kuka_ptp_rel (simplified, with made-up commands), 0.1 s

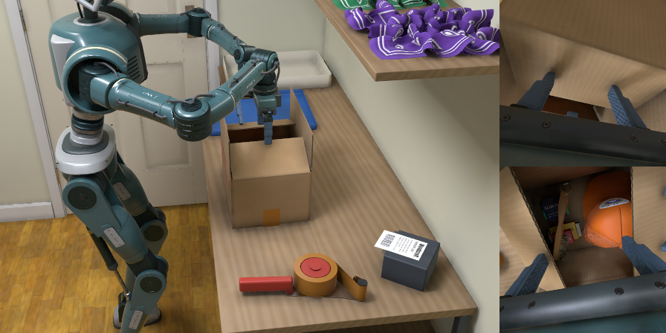R joints 83 44 -76 95 86 -100 50, 490 -214 1037, 0 0 -100, -1 100 0, 110. L joints 84 22 -92 89 100 -47 -24, 483 -75 1002, 4 -65 -76, 100 9 -2, 80. Torso joints 446. Base. Camera 260 -1674 1828, 11 84 -53, 99 -14 -1

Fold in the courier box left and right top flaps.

R: PTP_REL {A1 -0.96, A2 -0.49, A3 -0.42, A4 -0.06, A5 -0.84, A6 0.96, A7 0.36}
R: GRIP(109.8)
L: PTP_REL {A1 -0.65, A2 -0.23, A3 -0.19, A4 -0.42, A5 -0.37, A6 0.41, A7 -0.30}
L: GRIP(80.0)
